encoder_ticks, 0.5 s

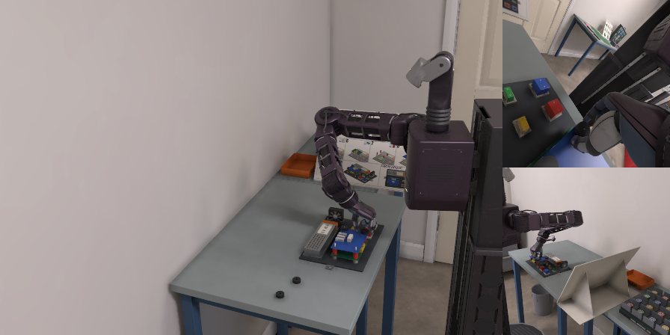R joints 91 27 -119 127 113 -67 -98, 236 -66 62, 0 0 -100, -100 -7 0, 16, tips 15 20 105, 12 60 105, 6 37 62, -8 34 55, -18 33 49. Torso joints 650. Base. Camera 287 1503 992, 17 -90 -41, -98 -17 -5
3082,2359,691,3488,3332,1290,936,16,15,20,105,12,60,105,6,37,62,-8,34,55,-18,33,49,650,0,0,2048

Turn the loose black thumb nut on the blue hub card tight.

3161,2141,615,3497,3303,1205,654,19,12,18,104,12,60,105,6,37,62,-8,34,56,-18,33,49,649,0,0,2048
